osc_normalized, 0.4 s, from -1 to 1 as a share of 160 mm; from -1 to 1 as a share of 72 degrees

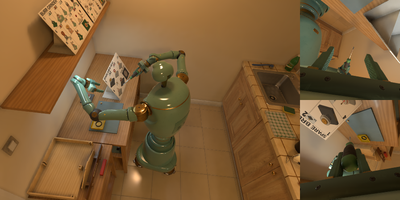R 446 -60 1101, 28 75 -60, -82 -14 -56, 29. L 519 271 1098, -22 -71 -66, 95 -30 0, 75. Camera -415 776 2195, 40 -50 -77, -72 -69 7

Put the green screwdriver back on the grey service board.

[0.124, 0.643, -0.042, -0.065, -0.201, 0.185, 1.00, -0.003, -0.015, -0.009, -0.003, 0.001, 0.002, -0.36]
